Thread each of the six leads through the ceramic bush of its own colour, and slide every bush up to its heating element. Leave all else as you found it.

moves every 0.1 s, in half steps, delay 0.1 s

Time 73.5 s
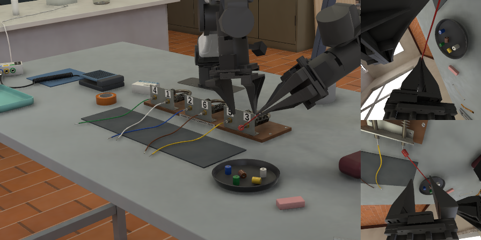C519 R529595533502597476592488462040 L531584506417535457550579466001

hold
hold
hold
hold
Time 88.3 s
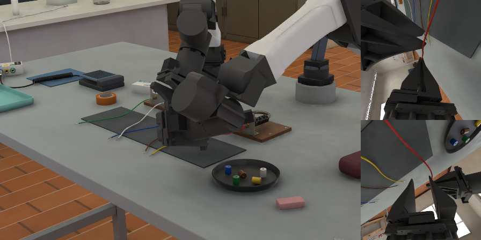C519 R501599526467573441545457422038 L489600524429537560502586449001

R491542464502500500500
R490526459496498499500
R494506460 L499516506502504498500
L497514504
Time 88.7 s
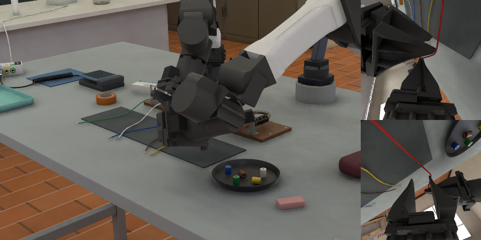C519 R500605524467576444544460420038 L490600524429537561502587450001

hold
L495508503
hold
hold
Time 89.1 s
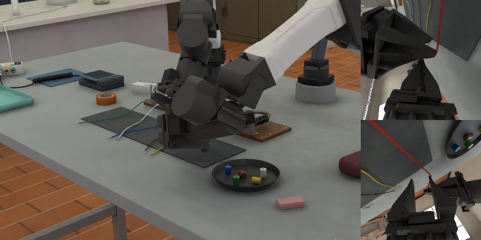C519 R501605524468576444545460420038 L490601525430537561503587450001

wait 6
R495460474490490498506 L505494485497488504500
R498432481491478494500 L517486469493472505500
R507430477484464491500 L533484458493456507500
R519440475478454489500 L541466449490444510500
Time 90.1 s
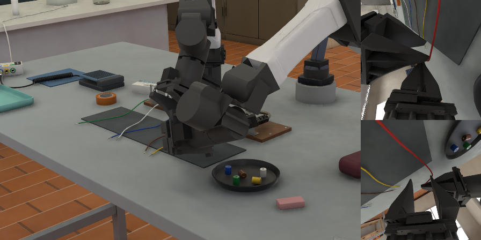C519 R501603523473577442550460423044 L494606524428539557510587452001

R529454475474448489500 L537450436487438516500
R529466475472448488500 L536452432488434518500
R531492480476446487500 L537460430491434516500
R536516483480444486500 L540468433491434514500
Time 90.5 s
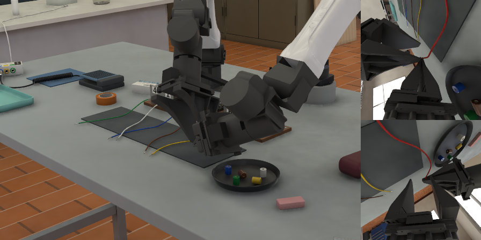C519 R506603522492575434562452438044 L503604519415540535521586454001

R549520481481440484500 L540466433491432514500
R559522481481438484500 L542460433489432516500
R562528478481436484500 L535456436488438518500
R562526474481438484500 L529454438488446518500
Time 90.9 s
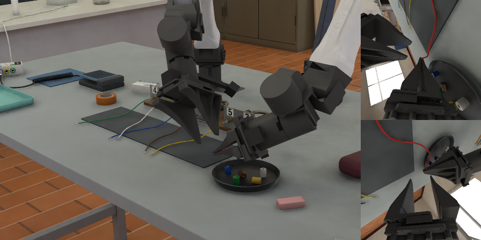C519 R512603519514569428571443459044 L512606514409541510534586461001

R558526465480442486500 L517456448491458516500
R550520453480450488500 L506460458
R537510457479462492500
hold
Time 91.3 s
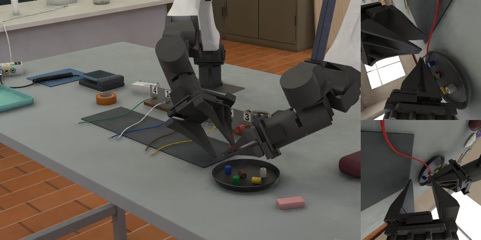C519 R519608516534564431574437478044 L514605510407538497536586464001

hold
hold
hold
R504500482 L503472486494494507500
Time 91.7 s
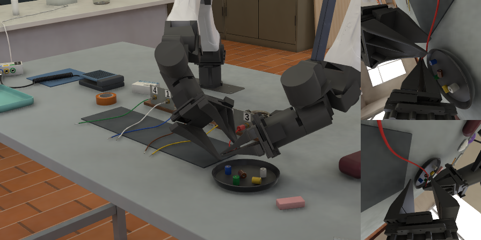C519 R520608515538562431575436483044 L514604509407537495536586464001

hold
hold
R501502484
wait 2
R504498478491500504500
R510492471488502510500
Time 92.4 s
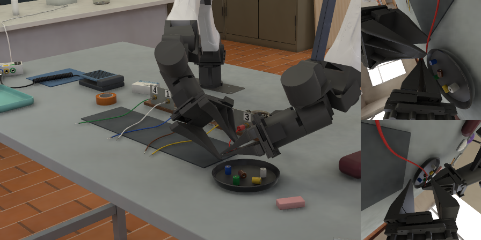C519 R520607515538561431575435484044 L514604509407537495536586464001

R513490464485504513500
R518490461483504515500
R517490465485504513500
hold
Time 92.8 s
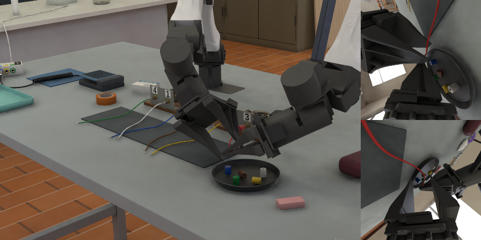C519 R523606512535560428577438486044 L514604509407537495536586464001

hold
hold
hold
hold
